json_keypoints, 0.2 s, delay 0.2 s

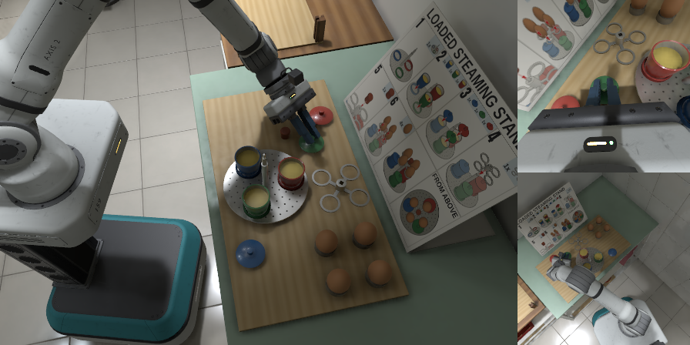R 626 165 41, 58 -48 -66, -64 -77 0, 11. Camera 581 -386 770, -8 52 -85, 100 9 -4
{"arm": {"points": [556.9, 222.4, 120.7, 636.1, 176.7, 41.3, 615.9, 152.6, 41.3]}}

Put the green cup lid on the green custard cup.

{"arm": {"points": [550.5, 213.6, 166.5, 628.2, 166.2, 87.2, 611.0, 145.6, 87.2]}}
